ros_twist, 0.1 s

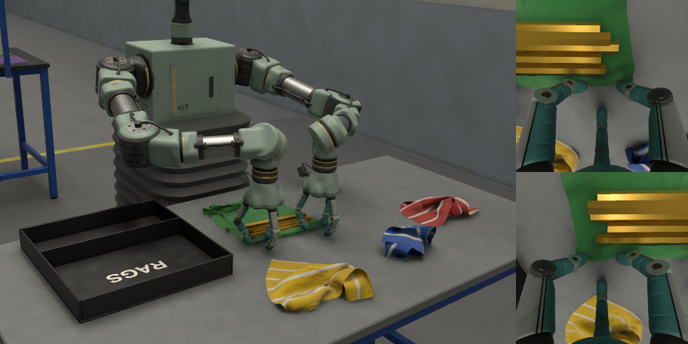R 555 -84 19, 0 0 -100, 60 80 0, 48, tips 0 -32 146, 28 15 146, -28 16 146. L 570 85 18, 0 0 -100, -41 91 0, 49, tips 0 32 147, 28 -17 146, -28 -16 147. Base. Camera 1580 -873 655, -75 56 -34, 59 81 4

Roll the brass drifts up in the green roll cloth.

right_twist: {linear: {x: 0.004, y: 0.002, z: -0.001}, angular: {x: 0.00, y: 0.00, z: 0.00}}
right_gripper: {position: 0.048}
right_thumb: {thumb_x: 0.000, thumb_y: 0.000, thumb_z: 0.000}
right_index: {index_x: 0.000, index_y: 0.011, index_z: 0.000}
right_middle: {middle_x: 0.000, middle_y: 0.000, middle_z: 0.000}
left_twist: {linear: {x: 0.000, y: 0.000, z: -0.005}, angular: {x: 0.00, y: 0.00, z: 0.00}}
left_gripper: {position: 0.048}
left_thumb: {thumb_x: 0.000, thumb_y: 0.000, thumb_z: 0.000}
left_index: {index_x: 0.000, index_y: 0.000, index_z: 0.000}
left_middle: {middle_x: 0.000, middle_y: 0.000, middle_z: 0.000}
cmd_vel: {linear: {x: 0.000, y: 0.000}, angular: {z: 0.00}}
